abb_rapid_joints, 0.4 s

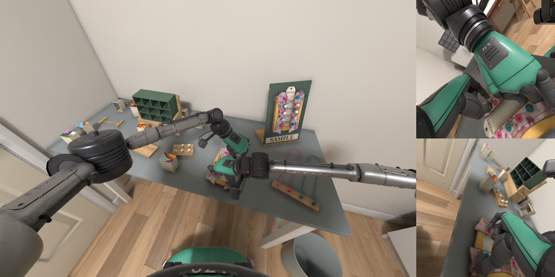R joints 71 52 -101 119 39 -38 33, 394 -52 13, 4 0 -100, 61 79 3, 40, tips 15 7 109, 15 82 112, 7 43 75, -10 40 66, -21 39 59. L joints 72 7 -84 61 109 -62 -87, 474 -126 50, 13 -17 -98, 56 83 -7, 1, tips 15 -35 124, 16 -57 125, 7 -45 63, -10 -43 56, -22 -42 51. Torso joints 282. Base. Head 0 41. Camera 120 1 538, 69 0 -72, 0 -100 0
T_ROB_R: MoveAbsJ [71.2,51.7,-100.6,118.8,39.0,-38.4,33.4], vmax, fine, tool0;
T_ROB_R: g_MoveTo 40.2;
T_ROB_R: Set_thumb [15.4,7.2,109.1];
T_ROB_R: Set_index [15.4,81.6,111.9];
T_ROB_R: Set_middle [6.6,43.2,74.7];
T_ROB_R: Set_ring [-9.6,39.9,65.6];
T_ROB_R: Set_little [-21.1,38.9,59.3];
T_ROB_L: MoveAbsJ [72.3,7.3,-83.8,60.8,108.5,-61.7,-86.9], vmax, fine, tool0;
T_ROB_L: g_MoveTo 0.8;
T_ROB_L: Set_thumb [15.0,-35.5,124.1];
T_ROB_L: Set_index [16.3,-57.4,125.3];
T_ROB_L: Set_middle [6.6,-45.1,62.5];
T_ROB_L: Set_ring [-10.4,-43.2,55.5];
T_ROB_L: Set_little [-21.9,-42.2,50.9];
Set_torso [282.3];
Set_base [0.0,0.0,0.0];
Set_head [0.0,41.3];

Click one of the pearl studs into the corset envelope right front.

T_ROB_R: MoveAbsJ [70.4,51.8,-101.1,118.1,38.4,-37.4,33.4], vmax, fine, tool0;
T_ROB_R: g_MoveTo 44.5;
T_ROB_R: Set_thumb [16.7,2.8,110.0];
T_ROB_R: Set_index [15.9,82.0,112.8];
T_ROB_R: Set_middle [6.6,43.2,74.8];
T_ROB_R: Set_ring [-9.7,40.0,65.3];
T_ROB_R: Set_little [-20.9,38.9,59.3];
T_ROB_L: MoveAbsJ [71.6,7.0,-83.8,60.0,108.1,-61.2,-87.9], vmax, fine, tool0;
T_ROB_L: g_MoveTo 0.0;
T_ROB_L: Set_thumb [15.9,-46.1,121.1];
T_ROB_L: Set_index [17.6,-45.7,121.2];
T_ROB_L: Set_middle [6.6,-45.1,62.4];
T_ROB_L: Set_ring [-10.6,-43.6,55.3];
T_ROB_L: Set_little [-21.1,-41.7,51.1];
